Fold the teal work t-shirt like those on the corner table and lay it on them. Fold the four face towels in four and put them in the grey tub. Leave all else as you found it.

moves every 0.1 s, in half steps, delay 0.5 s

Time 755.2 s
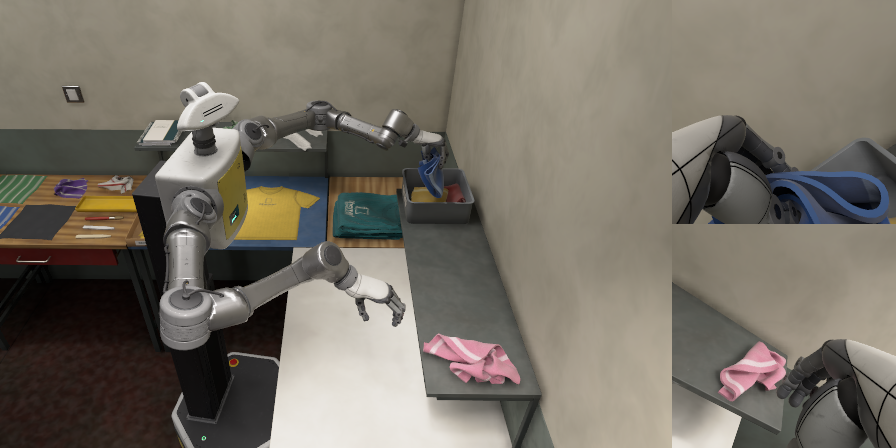C537 R528746475517598497597482485059t512513634i524588636m506589635r489589631e421696427 L594744660528596500404528501004t516463635i531445635m508441637r489446630e482718710

L496510500499500516500t505462483
L498510500501500516500t505462483
L498510500501500516500t505462483
L498510500501500518500t505462483
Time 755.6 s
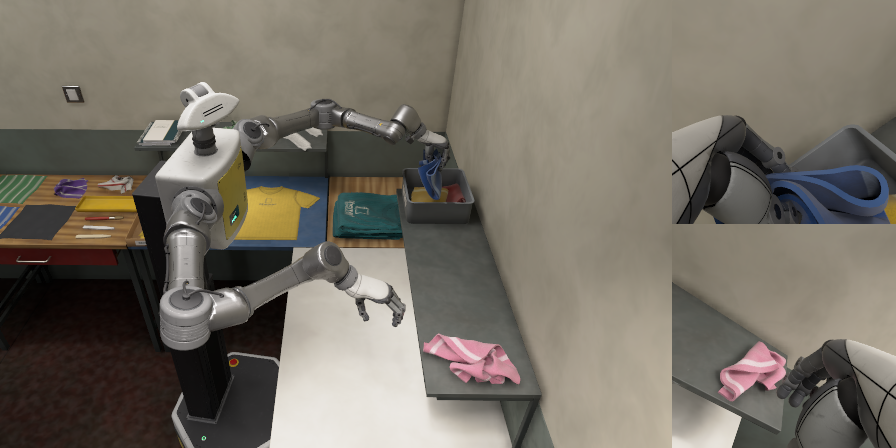C537 R528746475517598497597482485059t512513634i524588636m506589635r489589631e421696427 L594746660513599500401513501004t516463635i530445635m508441637r489446630e487715707

L498510500499500518500t505462483
L498510500499500518500t505462483
L496510502501500516500t505462483e524492474
L496510500501500516500t505462483e520492474
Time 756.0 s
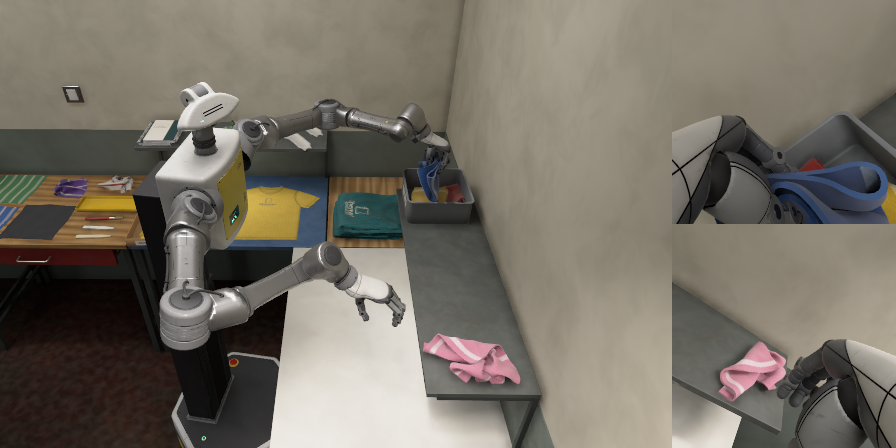C537 R528746475517598497597482485059t512513634i524588636m506589635r489589631e421696427 L593749660500600500400500501004t516463635i530445635m508441636r489446630e490714703

L496504500501500510500t505461483
L496500500t505461483
Lt505461483
Lt505461483
